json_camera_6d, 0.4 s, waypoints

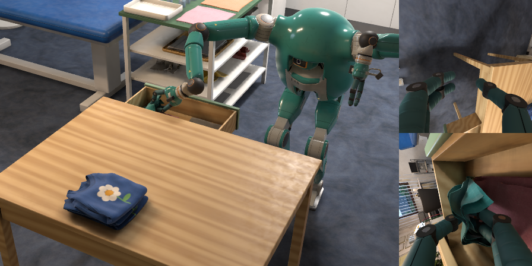R -199 -126 2451, -78 29 55, 48 84 24, 0, tips 0 -8 143, 12 7 145, -12 6 145. L 581 -119 2130, -21 96 18, -40 8 -91, 35, tips 0 27 145, 12 -26 147, -12 -26 146. Base. Camera 1978, 2 -84 -55
{"right": {"position": [-0.199, -0.126, 2.451], "rotation": [0.393, -0.452, 0.801, 0.480, 0.843, 0.241], "gripper": 0.000, "thumb": [0.000, -0.008, 0.143], "index": [0.012, 0.007, 0.145], "middle": [-0.012, 0.006, 0.145]}, "left": {"position": [0.581, -0.119, 2.130], "rotation": [0.891, 0.266, -0.368, -0.402, 0.084, -0.912], "gripper": 0.035, "thumb": [0.000, 0.027, 0.145], "index": [0.012, -0.026, 0.147], "middle": [-0.012, -0.026, 0.146]}, "base": [0.000, 0.000, 0.000]}

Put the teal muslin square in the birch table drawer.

{"right": {"position": [-0.180, -0.107, 2.451], "rotation": [0.420, -0.467, 0.778, 0.440, 0.855, 0.275], "gripper": 0.000, "thumb": [0.000, 0.002, 0.138], "index": [0.012, 0.000, 0.142], "middle": [-0.012, 0.000, 0.142]}, "left": {"position": [0.582, -0.118, 2.129], "rotation": [0.893, 0.265, -0.364, -0.397, 0.083, -0.914], "gripper": 0.035, "thumb": [0.000, 0.027, 0.145], "index": [0.012, -0.025, 0.147], "middle": [-0.012, -0.026, 0.146]}, "base": [0.001, 0.000, 0.000]}
